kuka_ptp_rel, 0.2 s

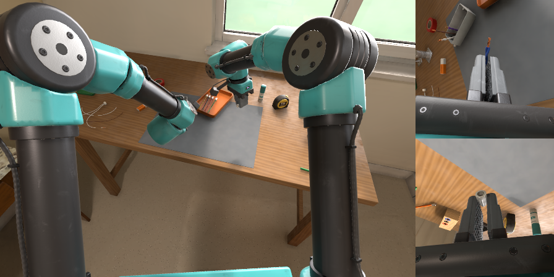R joints -15 46 86 -33 66 96, 691 -170 168, -7 -22 -97, 87 46 -17, 10. L joints -19 41 115 35 -33 80, 652 78 124, 81 -16 -57, -57 -41 -71, 4. Camera 48 -4 696, 66 -3 -75, -5 -100 0

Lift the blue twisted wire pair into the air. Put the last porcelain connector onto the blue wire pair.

R: PTP_REL {A1 -2.27, A2 1.60, A3 -2.92, A4 0.00, A5 3.87, A6 4.42}
R: GRIP(0.0)
L: PTP_REL {A1 -1.00, A2 0.02, A3 3.50, A4 -8.89, A5 -8.12, A6 4.48}
L: GRIP(0.3)
